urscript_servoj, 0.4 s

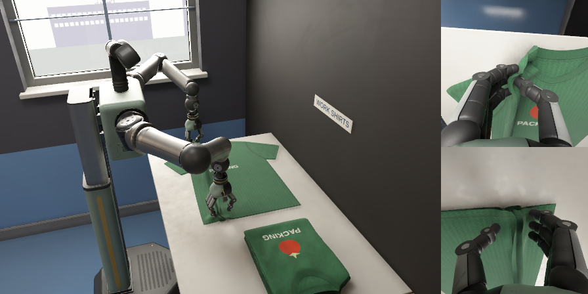R joints 104 64 -123 127 -71 -7 -30, 386 -315 844, 0 -1 -100, -100 0 0, 50, tips 0 -35 145, 23 33 147, 0 33 146, -23 33 147. L joints 105 58 -121 127 -71 -4 -25, 400 284 860, -1 1 -100, 100 -1 -1, 2, tips 0 7 142, 23 -2 143, 0 -13 147, -23 -4 144. Torso joints 712. Base. Camera 61 -1543 1874, 23 84 -49, 96 -27 -2
servoj([1.8221, 1.1169, -2.1481, 2.2225, -1.2310, -0.1231, -0.5192]) # right
rq_move(153) # right
set_thumb([0.000, -0.035, 0.145]) # right
set_index([0.023, 0.033, 0.147]) # right
set_middle([0.000, 0.033, 0.146]) # right
set_ring([-0.023, 0.033, 0.147]) # right
servoj([1.8351, 1.0144, -2.1069, 2.2163, -1.2456, -0.0712, -0.4304]) # left
rq_move(252) # left
set_thumb([0.000, 0.007, 0.142]) # left
set_index([0.023, -0.002, 0.143]) # left
set_middle([0.000, -0.013, 0.147]) # left
set_ring([-0.023, -0.004, 0.144]) # left
set_torso([0.712])
set_base([0.000, 0.000, 0.0000])

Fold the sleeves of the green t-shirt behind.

servoj([1.7780, 1.1081, -2.1580, 2.1997, -1.1949, -0.1580, -0.5370]) # right
set_thumb([0.000, -0.034, 0.145]) # right
set_index([0.023, 0.032, 0.147]) # right
set_middle([0.000, 0.033, 0.147]) # right
rq_move(255) # left
set_thumb([0.000, -0.010, 0.132]) # left
set_index([0.023, 0.001, 0.141]) # left
set_middle([0.000, 0.003, 0.141]) # left
set_ring([-0.023, 0.002, 0.141]) # left
set_base([0.000, 0.000, 0.0003])
